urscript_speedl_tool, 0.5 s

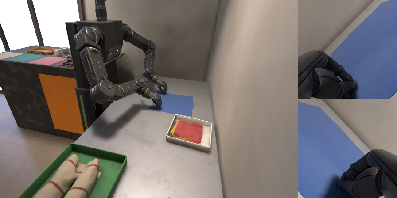R 75 571 958, 24 97 -2, 97 -24 -8, 0, tips 12 46 101, 19 44 105, 4 41 105, -11 38 102, -23 40 91. L 127 571 1157, 23 97 -9, -91 24 34, 0, tips 11 -47 101, 17 -43 105, 2 -38 104, -10 -38 102, -23 -40 92. Base. Camera 1383, 1 48 88, 100 -3 0

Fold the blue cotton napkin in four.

speedl(in_tool([0.001, 0.003, 0.002, 0.00, 0.00, 0.00]), a=5) # right
rq_move(255) # right
set_thumb([0.000, 0.000, 0.000]) # right
set_index([0.000, 0.000, 0.000]) # right
set_middle([0.000, 0.000, 0.000]) # right
set_ring([0.000, 0.000, 0.000]) # right
set_little([0.000, 0.000, 0.000]) # right
speedl(in_tool([-0.003, -0.002, 0.002, 0.00, 0.00, 0.00]), a=5) # left
rq_move(254) # left
set_thumb([0.000, 0.000, 0.000]) # left
set_index([0.000, 0.000, 0.000]) # left
set_middle([0.000, 0.000, 0.000]) # left
set_ring([0.000, 0.000, 0.000]) # left
set_little([0.000, 0.000, 0.000]) # left
set_base([-0.021, -0.014, 0.000])
